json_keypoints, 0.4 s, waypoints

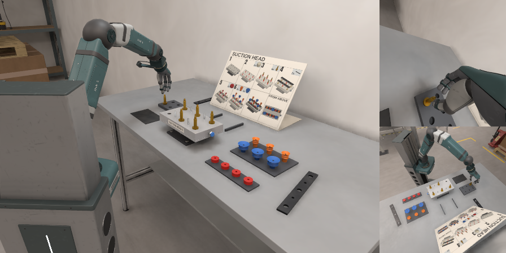R 669 -197 93, 0 0 -100, 94 -33 -1, 23, tips 15 28 124, 24 66 125, 6 66 125. Base. Camera -639 -385 511, 90 4 -43, 4 -100 -1
{"arm": {"points": [669.3, -197.1, 213.1, 648.3, -189.7, 93.3, 689.1, -204.0, 93.0], "thumb": [15.3, 28.0, 124.0], "index": [23.8, 66.4, 125.0], "middle": [6.0, 66.1, 124.7]}, "base": [0.0, 0.0, 0.000]}

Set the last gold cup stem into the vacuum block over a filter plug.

{"arm": {"points": [668.1, -196.0, 171.2, 647.7, -188.6, 51.2, 688.4, -203.1, 51.1], "thumb": [15.4, 28.1, 124.0], "index": [24.2, 67.1, 124.9], "middle": [6.0, 66.0, 124.8]}, "base": [0.2, 0.0, 0.000]}
